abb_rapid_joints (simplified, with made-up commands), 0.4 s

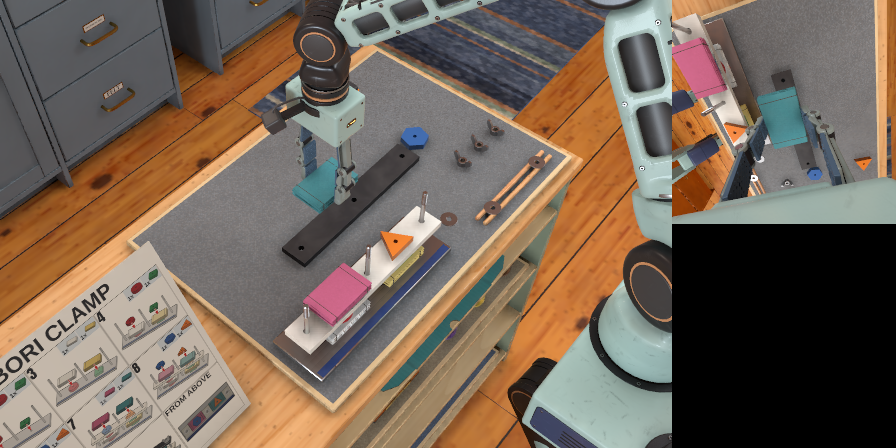R joints 22 33 39 99 -25 56 -62, 530 61 166, 1 -1 -100, 100 -2 1, 55. Torso joints 311. Base. Camera -1 648 1064, 40 -47 -79, -75 -66 0
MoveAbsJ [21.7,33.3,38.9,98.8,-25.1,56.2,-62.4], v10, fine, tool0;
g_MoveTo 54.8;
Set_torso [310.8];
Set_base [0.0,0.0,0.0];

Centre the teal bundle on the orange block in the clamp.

MoveAbsJ [32.2,18.8,43.9,116.7,-16.8,50.7,-68.9], v300, fine, tool0;
g_MoveTo 45.4;
Set_base [0.0,0.1,0.0];
